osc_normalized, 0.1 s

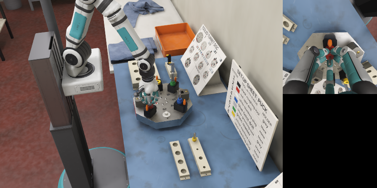R 396 -152 169, 2 2 -100, 18 98 2, 17, tips 0 -16 147, 15 -5 146, 10 14 147, -10 14 147, -16 -5 147. Base. Camera 245 -1310 1192, 7 77 -64, 99 -15 -6

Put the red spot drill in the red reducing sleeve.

[0.000, 0.000, -0.016, 0.000, 0.000, 0.000, 0.96, 0.000, 0.000, 0.000, 0.000, 0.000, 0.000, 0.000, 0.000, 0.000, 0.000, 0.000, 0.000, 0.000, 0.000, 0.000, 0.000, 0.000, 0.000]
